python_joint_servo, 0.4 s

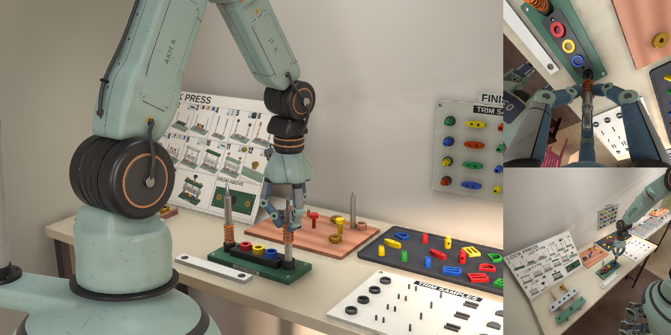R joints 24 16 127 9 31 47, 332 -149 116, 0 3 -100, 21 -98 -3, 17, tips 0 -16 146, 15 8 146, -14 9 146. Torso joints 288. Base. Camera -826 -505 610, 89 33 -30, 34 -94 -3
arm.servo_j([0.426, 0.279, 2.217, 0.150, 0.547, 0.812])
arm.gripper.move(0.017)
arm.move_thumb(0.000, -0.016, 0.146)
arm.move_index(0.015, 0.008, 0.146)
arm.move_middle(-0.014, 0.009, 0.146)
torso.move(0.288)
base.move(0.000, 0.000, 0.000)

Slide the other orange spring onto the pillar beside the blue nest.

arm.servo_j([0.421, 0.360, 2.229, 0.178, 0.452, 0.784])
arm.gripper.move(0.002)
arm.move_thumb(0.000, -0.007, 0.143)
arm.move_index(0.004, 0.002, 0.140)
arm.move_middle(-0.004, 0.002, 0.141)
